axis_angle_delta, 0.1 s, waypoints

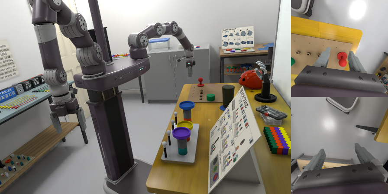R 171 -446 981, 0 0 -100, 78 62 0, 94. L 137 703 864, 1 1 -100, -34 94 1, 58. Base. Camera 893 -791 1364, -61 70 -37, 78 61 -13

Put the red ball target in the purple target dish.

right position: 0.3 0.3 0.1; rotation: -0.78 0.63 0.02 0.3
left position: 0.2 0.2 -0.3; rotation: 0.99 0.09 -0.09 0.5
base: 1.8 1.5 0.0
